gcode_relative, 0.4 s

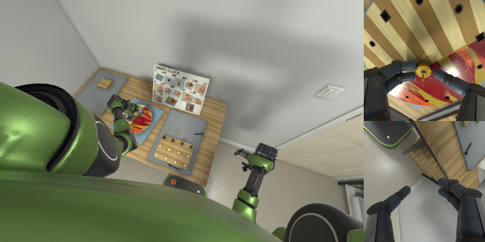R 384 -252 978, 24 35 -91, 52 74 42, 56, tips 0 -37 145, 12 36 147, -12 36 147. L 447 527 902, -5 4 -100, 66 -75 -6, 31, tips 0 24 129, 12 -23 131, -12 -23 131. Base. Camera 93 23 1828, 43 16 -89, 34 -94 0

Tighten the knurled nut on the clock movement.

T1 G91 G1 X0.0 Y0.0 Z0.0 A0.0 B0.0 C0.0 S55.8
T2 G91 G1 X-0.5 Y0.7 Z0.9 A-0.2 B0.3 C46.5 S30.5
